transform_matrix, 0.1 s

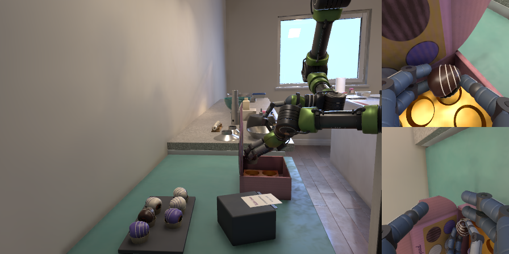R 308 -196 196, 78 -25 -57, -58 4 -81, 44, tips 0 -31 146, 12 29 147, -12 30 147. L 396 -87 92, 60 -49 -64, -72 -68 -16, 36, tips 0 27 145, 12 -27 147, -12 -25 146. Base. Camera 567 939 394, 6 -98 -18, -100 -5 -4
right matrix: -0.222 -0.582 0.783 0.308 -0.969 0.038 -0.246 -0.196 0.113 -0.813 -0.572 0.196; gripper: 0.044; thumb: 0.000 -0.031 0.146; index: 0.012 0.029 0.147; middle: -0.012 0.030 0.147
left matrix: 0.356 -0.718 0.598 0.396 -0.551 -0.678 -0.486 -0.087 0.755 -0.157 -0.637 0.092; gripper: 0.036; thumb: 0.000 0.027 0.145; index: 0.012 -0.027 0.147; middle: -0.012 -0.025 0.146
base: 0.000 0.000 0.000

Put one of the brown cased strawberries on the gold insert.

right matrix: -0.221 -0.582 0.782 0.308 -0.969 0.038 -0.246 -0.196 0.113 -0.812 -0.572 0.196; thumb: 0.000 -0.032 0.146; index: 0.012 0.030 0.146
left matrix: 0.356 -0.718 0.598 0.396 -0.551 -0.678 -0.486 -0.087 0.755 -0.157 -0.637 0.087; gripper: 0.020; thumb: 0.000 0.021 0.144; index: 0.012 -0.022 0.145; middle: -0.012 -0.021 0.145
